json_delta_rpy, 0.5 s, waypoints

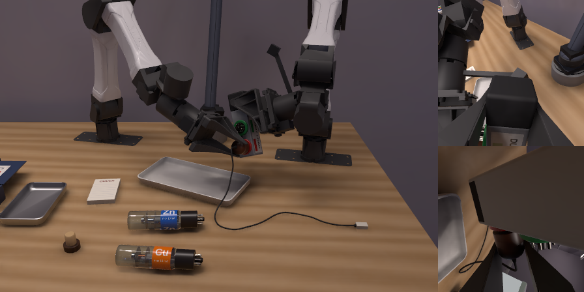R 273 138 909, 30 86 -41, -19 47 86, 31. L 179 122 981, -14 -90 -41, -85 32 -42, 51. Camera 1096 294 1299, -88 -22 -42, -23 97 -1

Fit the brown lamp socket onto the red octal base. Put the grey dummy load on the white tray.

{"right": {"position": {"x": -3.4, "y": 0.4, "z": -1.9}, "rotation": {"roll": -0.1, "pitch": 2.4, "yaw": -0.5}, "grip": 0.27}, "left": {"position": {"x": 1.1, "y": 0.0, "z": 3.8}, "rotation": {"roll": 0.3, "pitch": 1.5, "yaw": 0.8}, "grip": 0.51}}
